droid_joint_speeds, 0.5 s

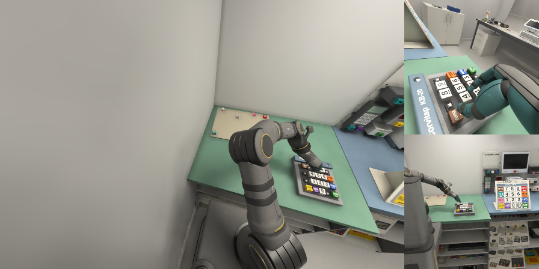R joints -41 48 -67 105 -6 58 139, 413 -223 85, 22 -43 -87, -83 -55 6, 15, tips 13 20 104, 13 59 106, 5 37 61. Torso joints 470. Base. Camera 14 179 638, 62 16 -77, 26 -97 0

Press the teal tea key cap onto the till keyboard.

[-0.92, -0.56, -0.39, 0.67, -0.69, -0.89, -0.62, 0.80, 0.000, 0.000, 0.000, 0.000, 0.000, 0.000, 0.000, 0.000, 0.002, 0.000, 0.000, 0.000, 0.000]
